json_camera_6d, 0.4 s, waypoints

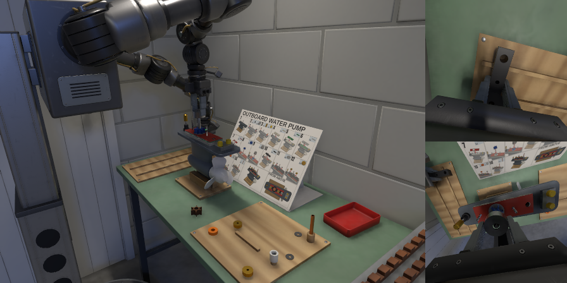R -52 -115 1090, 3 94 34, 56 26 -78, 47. L -40 34 1486, 3 94 33, -82 22 -53, 26. Base. Camera 560, -3 -94 -34
{"right": {"position": [-0.052, -0.115, 1.090], "rotation": [0.825, -0.217, 0.522, 0.565, 0.263, -0.782], "gripper": 0.047}, "left": {"position": [-0.040, 0.034, 1.486], "rotation": [0.573, 0.255, -0.779, -0.819, 0.218, -0.531], "gripper": 0.026}, "base": [0.000, 0.000, 0.000]}

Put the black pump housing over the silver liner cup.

{"right": {"position": [-0.052, -0.105, 1.094], "rotation": [0.824, -0.218, 0.522, 0.565, 0.264, -0.782], "gripper": 0.038}, "left": {"position": [-0.040, 0.035, 1.486], "rotation": [0.574, 0.254, -0.779, -0.818, 0.218, -0.531], "gripper": 0.016}, "base": [0.000, 0.000, 0.000]}
